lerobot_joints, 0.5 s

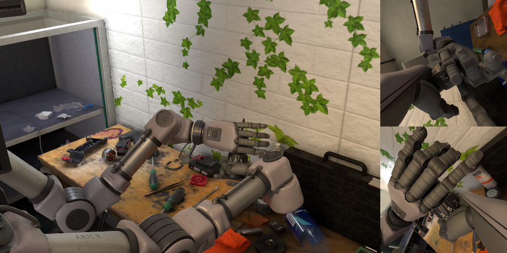R joints 52 -14 48 66 -85 23, 606 115 907, -60 79 -8, 78 56 -29, 0, tips 29 58 105, 26 108 122, 5 32 97, -11 54 122, -40 102 103. L joints 31 -7 97 49 -59 -108, 707 86 957, 95 -15 -28, 7 96 -28, 69, tips 25 -16 127, 27 -112 122, 5 -87 126, -14 -87 124, -40 -102 103. Torso joints 328. Base. Camera 98 -654 1462, 44 79 -43, 86 -50 -3
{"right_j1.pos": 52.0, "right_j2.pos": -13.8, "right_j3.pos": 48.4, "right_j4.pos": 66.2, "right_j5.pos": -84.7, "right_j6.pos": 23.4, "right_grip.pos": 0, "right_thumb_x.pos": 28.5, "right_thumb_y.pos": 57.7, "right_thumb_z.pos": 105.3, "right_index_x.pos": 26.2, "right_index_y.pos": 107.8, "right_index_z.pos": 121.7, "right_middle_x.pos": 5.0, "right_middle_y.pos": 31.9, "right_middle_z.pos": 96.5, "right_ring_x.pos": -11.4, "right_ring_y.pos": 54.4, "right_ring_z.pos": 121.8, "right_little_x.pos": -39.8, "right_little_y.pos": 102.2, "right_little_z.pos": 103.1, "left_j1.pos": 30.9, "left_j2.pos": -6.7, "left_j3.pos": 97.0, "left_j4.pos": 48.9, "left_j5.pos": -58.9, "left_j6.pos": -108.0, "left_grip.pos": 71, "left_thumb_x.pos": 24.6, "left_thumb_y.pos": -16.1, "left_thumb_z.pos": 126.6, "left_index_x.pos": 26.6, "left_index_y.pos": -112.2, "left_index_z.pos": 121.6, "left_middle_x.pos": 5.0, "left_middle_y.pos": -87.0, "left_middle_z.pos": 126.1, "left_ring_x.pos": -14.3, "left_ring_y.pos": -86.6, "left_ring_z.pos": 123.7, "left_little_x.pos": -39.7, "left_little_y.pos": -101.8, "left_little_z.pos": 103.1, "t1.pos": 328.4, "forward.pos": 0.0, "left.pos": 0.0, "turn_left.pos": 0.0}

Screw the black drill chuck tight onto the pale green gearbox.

{"right_j1.pos": 51.8, "right_j2.pos": -13.9, "right_j3.pos": 49.1, "right_j4.pos": 65.6, "right_j5.pos": -84.7, "right_j6.pos": 23.3, "right_grip.pos": 0, "right_thumb_x.pos": 28.0, "right_thumb_y.pos": 66.8, "right_thumb_z.pos": 98.2, "right_index_x.pos": 26.1, "right_index_y.pos": 107.8, "right_index_z.pos": 121.7, "right_middle_x.pos": 5.0, "right_middle_y.pos": 29.2, "right_middle_z.pos": 93.4, "right_ring_x.pos": -11.4, "right_ring_y.pos": 54.3, "right_ring_z.pos": 121.8, "right_little_x.pos": -39.7, "right_little_y.pos": 101.7, "right_little_z.pos": 103.7, "left_j1.pos": 31.0, "left_j2.pos": -6.9, "left_j3.pos": 96.7, "left_j4.pos": 48.7, "left_j5.pos": -58.6, "left_j6.pos": -108.0, "left_grip.pos": 0, "left_thumb_x.pos": 30.7, "left_thumb_y.pos": -84.8, "left_thumb_z.pos": 84.6, "left_index_x.pos": 25.2, "left_index_y.pos": -99.4, "left_index_z.pos": 125.0, "left_middle_x.pos": 5.0, "left_middle_y.pos": -62.2, "left_middle_z.pos": 124.8, "left_ring_x.pos": -11.8, "left_ring_y.pos": -57.1, "left_ring_z.pos": 120.6, "left_little_x.pos": -39.4, "left_little_y.pos": -101.9, "left_little_z.pos": 103.0, "t1.pos": 328.6, "forward.pos": 0.0, "left.pos": 0.0, "turn_left.pos": 0.0}
